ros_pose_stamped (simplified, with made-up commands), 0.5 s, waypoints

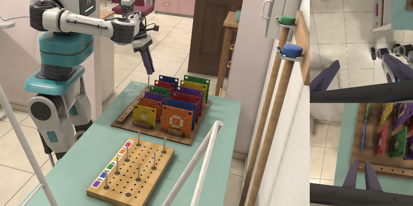R 429 50 118, 33 -6 -94, -17 -99 0, 19. L 241 350 222, 0 0 -100, 0 -100 0, 128. Base. Camera 668 -1453 775, -12 87 -48, 98 17 6
right_pose: {position: {x: 0.4285, y: 0.0503, z: 0.1180}, orientation: {x: 0.982, y: -0.083, z: 0.172, w: 0.016}}
right_gripper: {position: 0.0187}
left_pose: {position: {x: 0.2409, y: 0.3502, z: 0.2217}, orientation: {x: 1.000, y: 0.000, z: 0.000, w: 0.000}}
left_gripper: {position: 0.1280}
base: {forward: 0.0000, left: 0.0000, turn_left: 0.000}

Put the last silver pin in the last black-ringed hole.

right_pose: {position: {x: 0.4280, y: 0.0500, z: 0.0619}, orientation: {x: 0.982, y: -0.083, z: 0.171, w: 0.016}}
left_pose: {position: {x: 0.2410, y: 0.3501, z: 0.2218}, orientation: {x: 1.000, y: 0.000, z: 0.000, w: 0.000}}
